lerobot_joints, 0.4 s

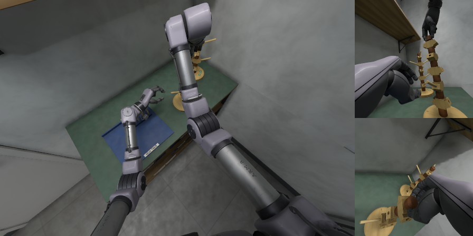R joints 65 -15 67 -24 -97 19, 705 -172 376, 1 0 -100, 95 -31 1, 23, tips 13 27 123, 22 67 125, 5 63 125, -12 43 56, -28 40 50. L joints 28 -8 78 70 -50 -42, 669 -16 179, 30 -80 -52, -66 22 -72, 22, tips 15 -29 124, 22 -68 125, 5 -66 125, -11 -40 62, -27 -38 56. Torso joints 510. Base. Camera 222 -13 753, 43 -9 -90, -21 -98 0
{"right_j1.pos": 65.2, "right_j2.pos": -15.4, "right_j3.pos": 66.6, "right_j4.pos": -24.3, "right_j5.pos": -97.1, "right_j6.pos": 19.3, "right_grip.pos": 24, "right_thumb_x.pos": 13.2, "right_thumb_y.pos": 27.5, "right_thumb_z.pos": 123.5, "right_index_x.pos": 22.3, "right_index_y.pos": 67.1, "right_index_z.pos": 125.0, "right_middle_x.pos": 5.0, "right_middle_y.pos": 63.3, "right_middle_z.pos": 124.7, "right_ring_x.pos": -11.8, "right_ring_y.pos": 43.3, "right_ring_z.pos": 56.0, "right_little_x.pos": -27.7, "right_little_y.pos": 40.1, "right_little_z.pos": 50.5, "left_j1.pos": 28.5, "left_j2.pos": -8.4, "left_j3.pos": 77.8, "left_j4.pos": 69.8, "left_j5.pos": -50.5, "left_j6.pos": -41.7, "left_grip.pos": 23, "left_thumb_x.pos": 15.0, "left_thumb_y.pos": -29.4, "left_thumb_z.pos": 124.1, "left_index_x.pos": 22.3, "left_index_y.pos": -67.7, "left_index_z.pos": 125.2, "left_middle_x.pos": 5.0, "left_middle_y.pos": -65.7, "left_middle_z.pos": 124.7, "left_ring_x.pos": -11.4, "left_ring_y.pos": -40.1, "left_ring_z.pos": 61.6, "left_little_x.pos": -27.1, "left_little_y.pos": -37.6, "left_little_z.pos": 55.6, "t1.pos": 510.1, "forward.pos": 0.0, "left.pos": 0.0, "turn_left.pos": 0.0}

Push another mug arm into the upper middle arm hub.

{"right_j1.pos": 64.1, "right_j2.pos": -15.6, "right_j3.pos": 66.9, "right_j4.pos": -24.3, "right_j5.pos": -97.3, "right_j6.pos": 19.3, "right_grip.pos": 8, "right_thumb_x.pos": 17.7, "right_thumb_y.pos": 56.2, "right_thumb_z.pos": 113.4, "right_index_x.pos": 21.3, "right_index_y.pos": 50.7, "right_index_z.pos": 120.1, "right_middle_x.pos": 5.0, "right_middle_y.pos": 49.0, "right_middle_z.pos": 118.9, "right_ring_x.pos": -11.7, "right_ring_y.pos": 43.4, "right_ring_z.pos": 56.1, "right_little_x.pos": -27.5, "right_little_y.pos": 40.1, "right_little_z.pos": 50.4, "left_j1.pos": 30.2, "left_j2.pos": -8.5, "left_j3.pos": 83.5, "left_j4.pos": 45.0, "left_j5.pos": -60.3, "left_j6.pos": -27.6, "left_grip.pos": 23, "left_thumb_x.pos": 15.0, "left_thumb_y.pos": -28.4, "left_thumb_z.pos": 124.0, "left_index_x.pos": 21.9, "left_index_y.pos": -66.6, "left_index_z.pos": 125.3, "left_middle_x.pos": 5.0, "left_middle_y.pos": -65.8, "left_middle_z.pos": 125.5, "left_ring_x.pos": -11.5, "left_ring_y.pos": -40.1, "left_ring_z.pos": 65.3, "left_little_x.pos": -27.4, "left_little_y.pos": -37.8, "left_little_z.pos": 58.9, "t1.pos": 509.5, "forward.pos": 0.1, "left.pos": 0.0, "turn_left.pos": 0.0}
